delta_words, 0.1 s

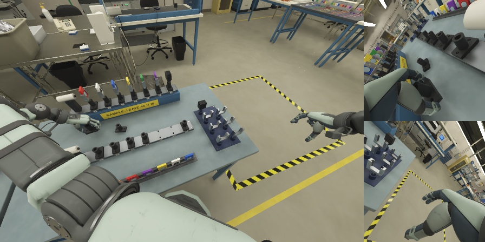R 471 406 255, 0 100 -1, -2 1 100, 73, tips 12 -3 104, 20 82 105, 5 82 105, -9 34 56. L -482 544 345, 0 100 0, -92 0 -39, 54, tips 13 -7 105, 20 -74 106, 6 -73 105, -8 -34 51. Base. Head 20 54. Camera 598, 0 81 59, 100 0 0

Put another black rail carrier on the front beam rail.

R right 0 tipaway 0 open 1t501500500i500500500m500501500r500500500 L right 34 up 15 near 1 cw 9 close 15t500489499i500503500m500508499r500500498 B500500500
